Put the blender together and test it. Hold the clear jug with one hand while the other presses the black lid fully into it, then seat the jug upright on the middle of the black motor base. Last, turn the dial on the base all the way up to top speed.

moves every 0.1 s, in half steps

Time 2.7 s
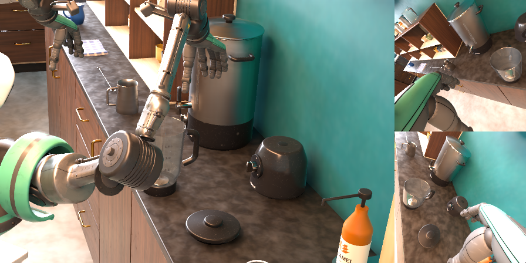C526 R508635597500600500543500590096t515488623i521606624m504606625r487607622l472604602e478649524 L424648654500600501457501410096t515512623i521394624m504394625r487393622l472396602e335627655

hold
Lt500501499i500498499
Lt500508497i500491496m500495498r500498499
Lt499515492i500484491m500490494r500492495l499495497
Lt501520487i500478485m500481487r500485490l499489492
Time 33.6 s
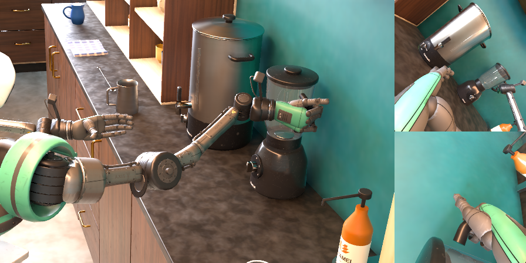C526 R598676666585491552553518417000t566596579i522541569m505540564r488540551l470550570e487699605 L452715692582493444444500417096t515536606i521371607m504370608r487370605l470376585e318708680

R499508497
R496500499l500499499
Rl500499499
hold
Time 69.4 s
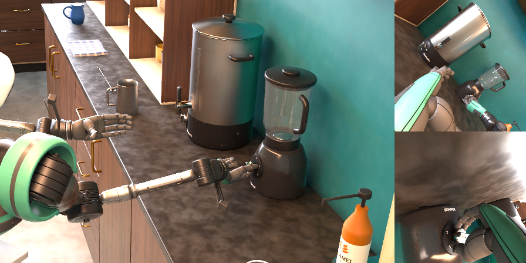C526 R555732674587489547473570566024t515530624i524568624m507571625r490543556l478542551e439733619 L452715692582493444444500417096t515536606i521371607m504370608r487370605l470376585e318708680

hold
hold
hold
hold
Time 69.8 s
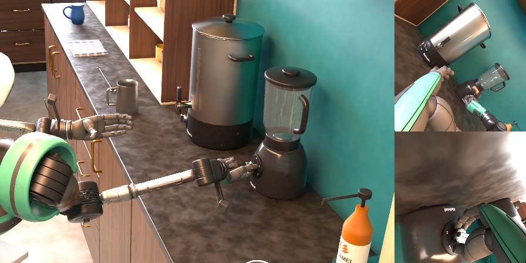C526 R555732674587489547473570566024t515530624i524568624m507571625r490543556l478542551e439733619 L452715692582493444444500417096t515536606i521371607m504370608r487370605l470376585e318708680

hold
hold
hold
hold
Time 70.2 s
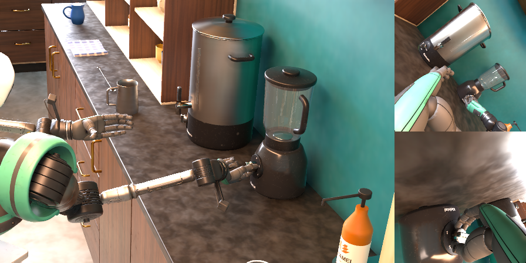C526 R555732674587489547473570566024t515530624i524568624m507571625r490543556l478542551e439733619 L452715692582493444444500417096t515536606i521371607m504370608r487370605l470376585e318708680

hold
Rt498518494i500496499m499486494
Rt499507498i500498500m499494498
Rt500499500i500501500m500501500
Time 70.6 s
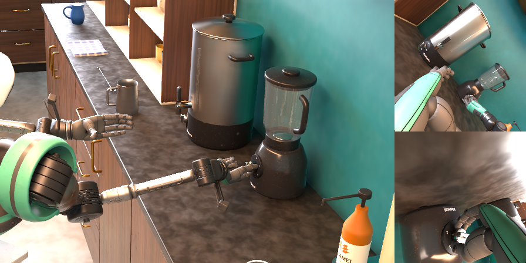C526 R555732674587489547473570566024t516530624i524568624m506571625r490543556l478542551e439733619 L452715692582493444444500417096t515536606i521371607m504370608r487370605l470376585e318708680

hold
Rt499498500i500502500m501501500
Rt499498500i500502500m500502500
Rt499495500i500505500m500504500
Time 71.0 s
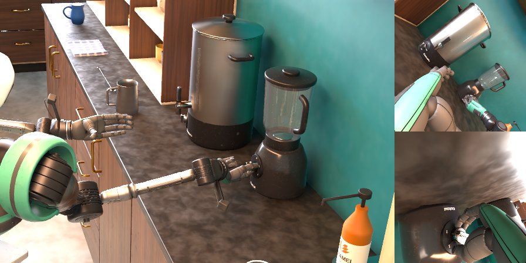C526 R555732674587489547473570566029t516528624i524570624m507573625r490543556l478542551e439733619 L452715692582493444444500417096t515536606i521371607m504370608r487370605l470376585e318708680

Rt499489500i500509501m500507500r500499502l500500503
Rt500491500i499510501m500504500r500498506l501498505
Ri499509501m500501500r500498504l501497505
Ri500506500m500498500r500498506l501498505
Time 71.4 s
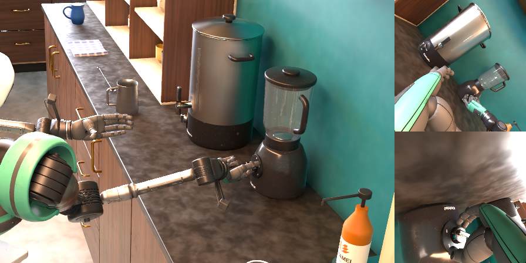C526 R555731674587489548473571566046t515518624i523580625m507579625r490541560l479540555e439733619 L452715692582493444444500417096t515536606i521371607m504370608r487370605l470376585e318708680

R500500500489500496500i501500500r500499505l500500503
R500498500476498491500l500500502
R500496500457498484500i500497500l500500502
R503494499441496480500i500497500r500500501
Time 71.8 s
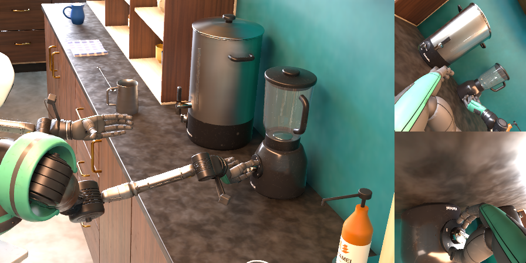C526 R555731674586492550477581553046t515518624i524582625m507577625r490540565l478539559e440733619 L452715692582493444444500417096t515536606i521371607m504370608r487370605l470376585e318708680

R503494499441498480500i500496500r500500501e518500498
R503496499452498484500
R503498497472500490500
Ri501497500
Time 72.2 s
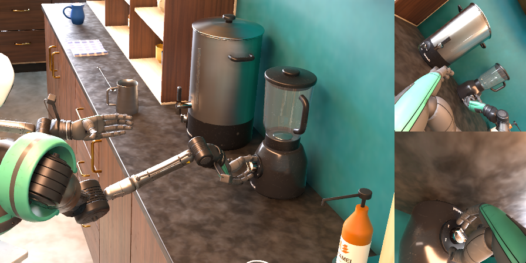C526 R555731674585500553486596523045t515518624i523579625m507577625r490540566l478539560e442733618 L452715692582493444444500417096t515536606i521371607m504370608r487370605l470376585e318708681

hold
hold
hold
R502500501i501500501
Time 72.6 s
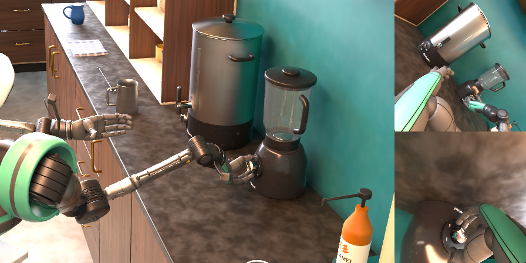C526 R555731674585500553486597522045t515518624i524578625m507577625r490540566l478539560e442733618 L452715692582493444444500417096t515536606i521371607m504370608r487370605l470376585e318708681

hold
hold
hold
Ri500501500
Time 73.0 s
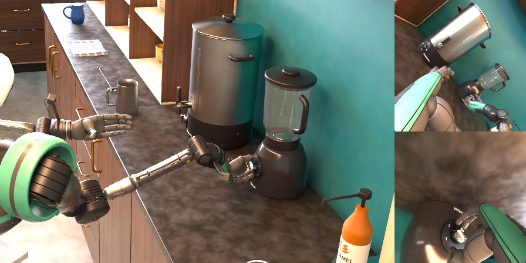C526 R555731674585500553486597522045t515518624i524578626m507577625r490540566l478539560e442733618 L452715692582493444444500417096t515536606i521371607m504370608r487370605l470376585e318708680

hold
R504500501
Ri500501499
Ri500502499
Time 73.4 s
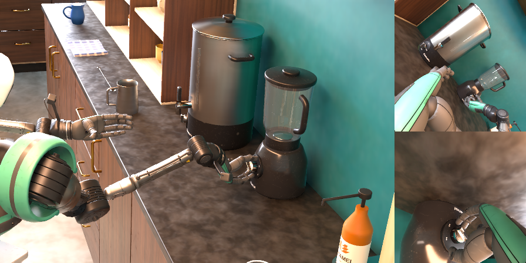C526 R555731674585500553486597522045t515518624i524578626m507577625r490540566l478539560e442733618 L452715692582493444444500417096t515536606i521371607m504370608r487370605l470376585e318708681

hold
hold
hold
Ri500501501
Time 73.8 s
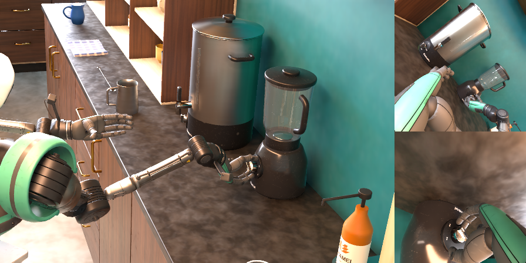C526 R555731674585500553487597522045t515518624i524579625m507577625r490540566l478539560e442733618 L452715692582493444444500417096t515536606i521371607m504370608r487370605l470376585e318708681

hold
hold
hold
hold
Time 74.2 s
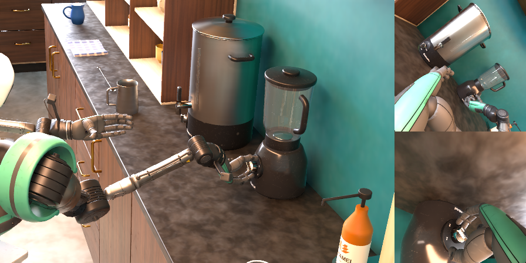C526 R555731674585500553487597522045t515518624i524579625m507577625r490540566l478539560e442733618 L452715691582493444444500417096t515536606i521371607m504370608r487370605l470376585e318708680

hold
hold
Ri500502500
hold
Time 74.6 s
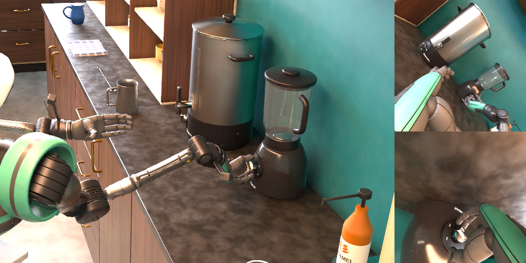C526 R555731674585500553487597522045t515518624i524579625m507577625r490540566l478539560e442733618 L452715691582493444444500417096t515536606i521371607m504370608r487370605l470376585e318708680

hold
hold
R501502503
hold
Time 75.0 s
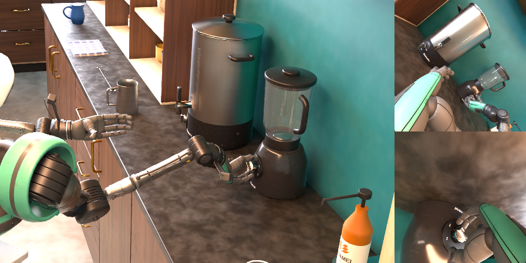C526 R555731674585500553487597522045t515518624i523579625m507577625r490540566l478539560e442733618 L452715691582493444444500417096t515536606i521371607m504370608r487370605l470376585e318708681

Ri501502500
hold
hold
hold
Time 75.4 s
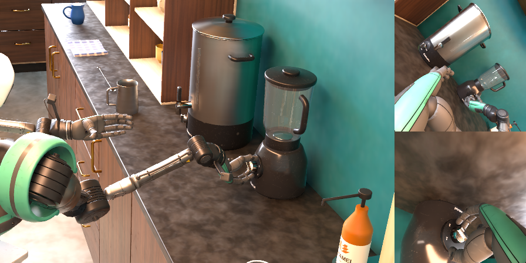C526 R555731674585500553487597522045t515518624i524579625m507577625r490540566l478539560e442733618 L452715692582493444444500417096t515536606i521371607m504370608r487370605l470376585e318708680

Ri500502501
hold
hold
hold
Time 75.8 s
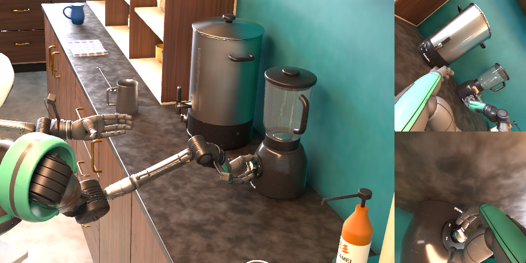C526 R555731674585500553487597522045t515518624i524579626m507577625r490540566l478539560e442733618 L452715691582493444444500417096t515536606i521371607m504370608r487370605l470376585e318708680

hold
hold
hold
hold
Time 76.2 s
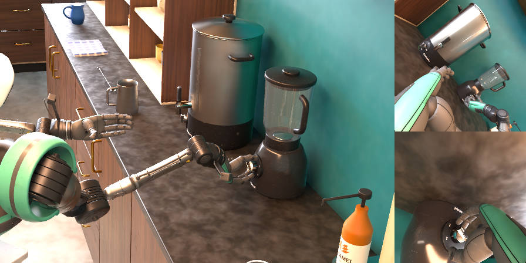C526 R555731674585500553487597522045t515518624i524579626m507577625r490540566l478539560e442733618 L452715691582493444444500417096t515536606i521371607m504370608r487370605l470376585e318708680

hold
hold
Ri500502500
hold
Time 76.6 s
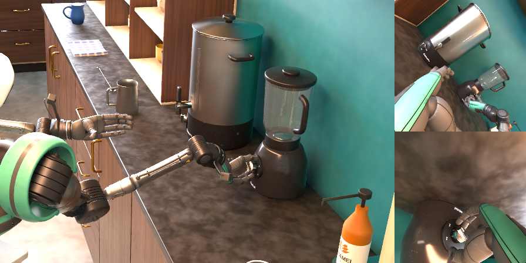C526 R555731674585500553487597522045t515518624i524579626m507577625r490540566l478539560e442733618 L452715691582493444444500417096t515536606i521371607m504370608r487370605l470376585e318708680

hold
hold
Ri500503499
hold
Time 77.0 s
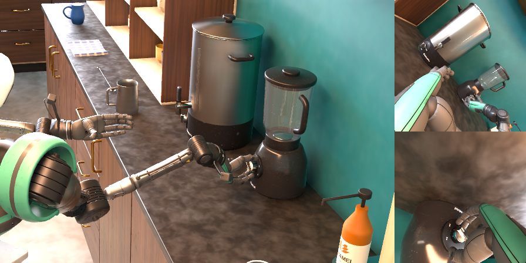C526 R555731674585500553487597522045t515518624i524579625m507577625r490540566l478539560e442733618 L452715691582493444444500417096t515536606i521371607m504370608r487370605l470376585e318708681

hold
hold
Ri500502501
hold
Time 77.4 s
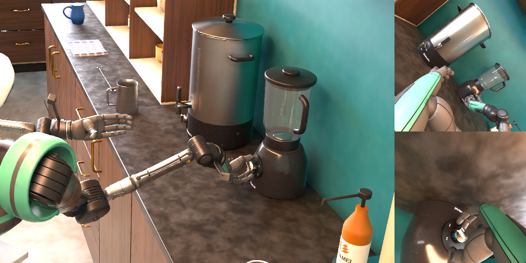C526 R555731674585499553487597523046t515518624i524580625m507577625r490540566l478539560e442733618 L452715692582493444444500417096t515536606i521371607m504370608r487370605l470376585e318708681

hold
Ri501502501
hold
hold
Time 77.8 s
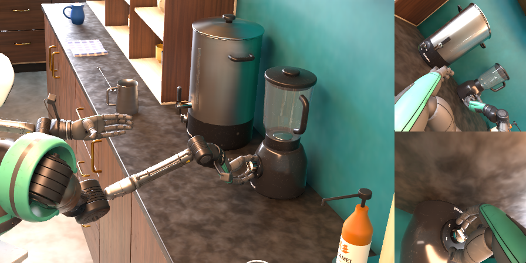C526 R555731674585500553486596522045t515518624i524579626m507577625r490540566l478539560e442733618 L452715691582493444444500417096t515536606i521371607m504370608r487370605l470376585e318708680

Ri500502500
hold
hold
Ri500502500
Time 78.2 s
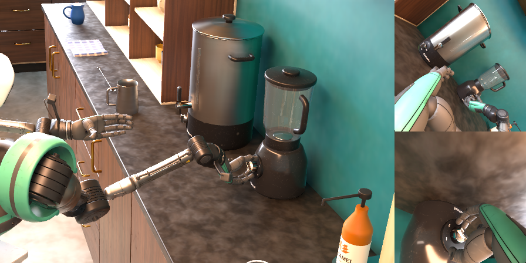C526 R555731674585500553486596522045t515518624i524579625m507577625r490540566l478539560e442733618 L452715692582493444444500417096t515536606i521371607m504370608r487370605l470376585e318708680

hold
hold
hold
hold
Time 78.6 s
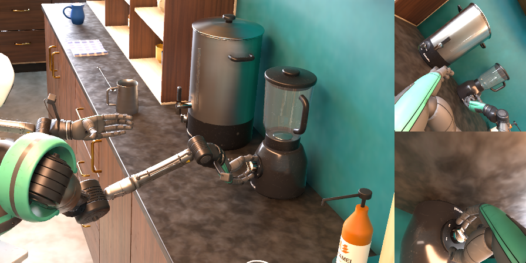C526 R555731674585500553486596522045t515518624i524579625m507577625r490540566l478539560e442733618 L452715692582493444444500417096t515536606i521371607m504370608r487370605l470376585e318708681

hold
hold
hold
hold
